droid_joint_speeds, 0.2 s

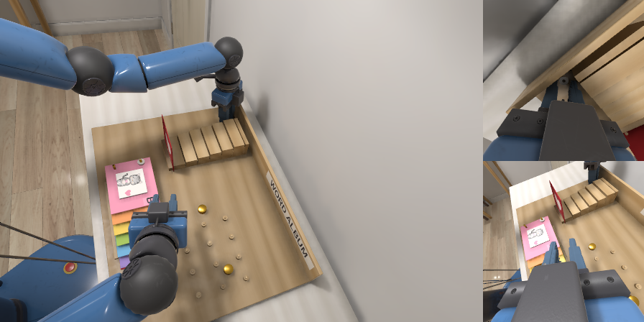R joints -5 1 121 51 -94 -53, 459 -10 133, 21 79 -57, 97 -26 0, 24. L joints 7 48 45 5 -90 -57, 702 273 28, 6 -8 -99, -76 -65 1, 24. Torso joints 622. Base. Camera 444 -284 692, 30 49 -82, 93 -34 14

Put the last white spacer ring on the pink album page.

[0.00, 0.00, 0.00, 0.00, 0.00, 0.00, 0.75, 0.01, 0.01, -0.09, 0.00, 0.08, -0.01, 0.75, 0.000, 0.000, 0.000, 0.00]
